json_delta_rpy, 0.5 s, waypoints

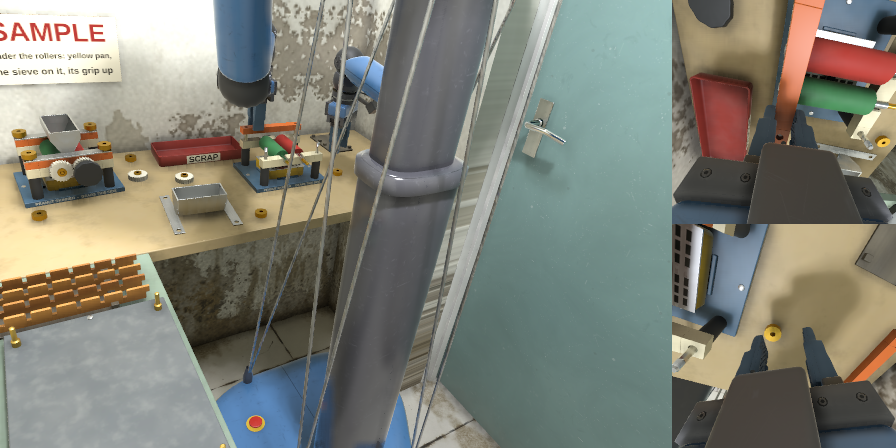R 390 -206 78, 0 0 -100, 56 -83 0, 44. L 477 1 124, 0 1 -100, -100 1 0, 21. Base. Camera -634 500 572, 70 -50 -51, -52 -85 12

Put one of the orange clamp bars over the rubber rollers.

{"right": {"position": {"x": 0.4, "y": 0.5, "z": -0.1}}, "left": {"position": {"x": -0.8, "y": -0.3, "z": -2.6}, "rotation": {"roll": 0.0, "pitch": 0.2, "yaw": 0.1}, "grip": 0.00}, "base": {"forward": 0.3, "left": 0.1, "turn_left": 0.0}}
